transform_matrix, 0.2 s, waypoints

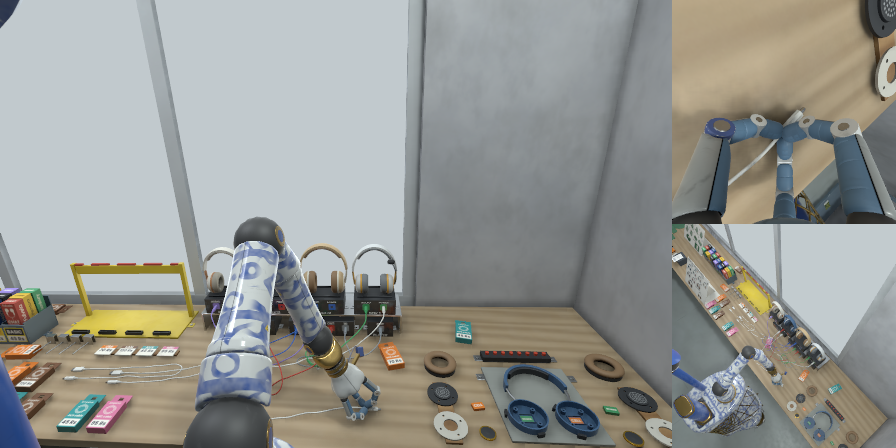R 452 -179 9, 1 -47 -88, -85 -48 25, 2, tips 0 -10 131, 6 3 128, -8 6 132. Base. Camera -267 -179 784, 94 8 -33, 7 -100 -4
matrix: 0.534 -0.845 0.009 0.452 -0.743 -0.475 -0.472 -0.179 0.403 0.245 -0.882 0.009; gripper: 0.002; thumb: 0.000 -0.010 0.131; index: 0.006 0.003 0.128; middle: -0.008 0.006 0.132
base: 0.000 0.000 0.000

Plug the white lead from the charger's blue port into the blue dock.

matrix: 0.534 -0.845 0.009 0.453 -0.743 -0.475 -0.472 -0.179 0.403 0.245 -0.882 0.020; gripper: 0.000; thumb: 0.000 -0.005 0.128; index: 0.003 0.001 0.127; middle: 0.000 0.000 0.126
